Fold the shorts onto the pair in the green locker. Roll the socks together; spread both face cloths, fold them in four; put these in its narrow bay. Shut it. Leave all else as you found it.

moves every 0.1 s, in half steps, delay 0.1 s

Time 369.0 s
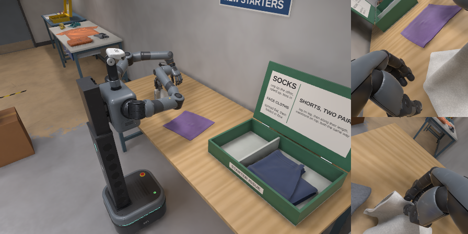C535 R454736695500600499441500581000t517544620i525560624m506558624r487553621e491706592 L488737720500600500442500581040t517481624i526425625m506425625r485426621e398673708

hold
hold
hold
hold
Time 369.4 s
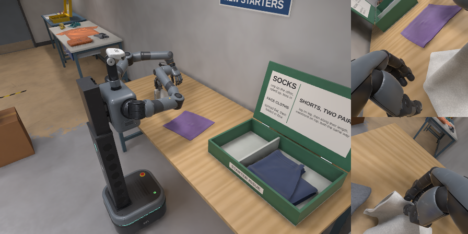C535 R454736695500600499441500581000t517544620i525560624m506558624r487553621e491706592 L488737720500600500442500581040t517481624i526425625m506425625r485426621e398673708

hold
hold
hold
hold
hold
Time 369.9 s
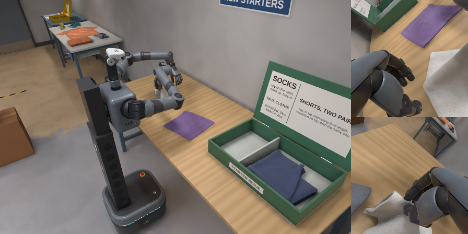C535 R454736695500600499441500581000t517544620i525560624m506558624r487553621e491706592 L488737720500600500442500581040t517481624i526425625m506425625r485426621e398673708

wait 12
Lt500501500i500499500m500499500r500499500
R500500497 L502506493500502500500t500502500i500498500m500498500r500498500
R502504496 L507512486500504500500t500503500i500497500m500497500r500497500
R503508495 L510520478500506500500t500503500i500497500m500497500r500497500
R505510493 L511524475502506499500r500497500
R505510493 L511528475502508499500t500503500i500497500m500497500r500497500
